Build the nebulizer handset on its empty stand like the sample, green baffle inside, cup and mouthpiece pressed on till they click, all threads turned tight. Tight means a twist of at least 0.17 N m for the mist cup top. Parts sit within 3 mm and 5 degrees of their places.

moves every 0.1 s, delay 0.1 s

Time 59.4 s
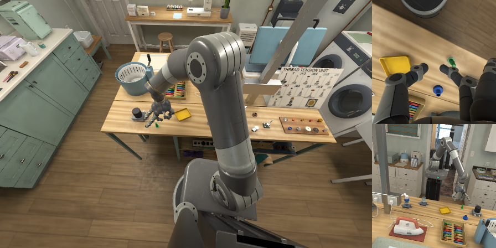C560 R460677366501600500406501467027t500474676i530623659m500524678r470625657e514543315

R469508498500498501500
R478511499
R488511500
R495509500
R498505500
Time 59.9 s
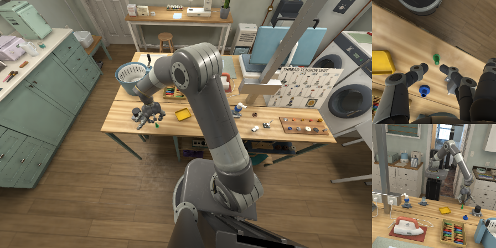C560 R449683365500600500406500466027t500474676i530623659m500524678r470625657e507549319

hold
R500501500
hold
hold
hold
R499504500
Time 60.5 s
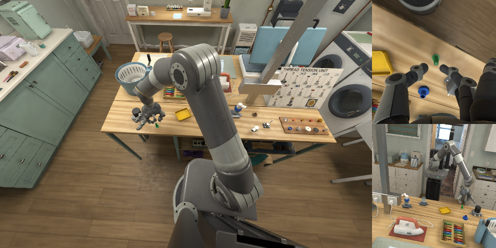C560 R449683366500600500406500466027t500474676i530623659m500524678r470625657e507549319

R497509500
R496513500
R497513500
R499512500
R500509500t500504500i500502498m500495499
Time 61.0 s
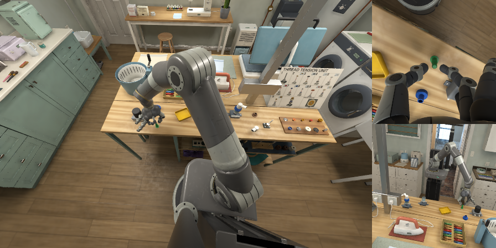C560 R447690366500600500406500465027t500474676i530623659m500524678r470625657e504553321

R500506500m500494499
R500503500t500504500m500494500
R499501500t500504500m500496500
Rt500504500m500496500
Rt500504500m500495500
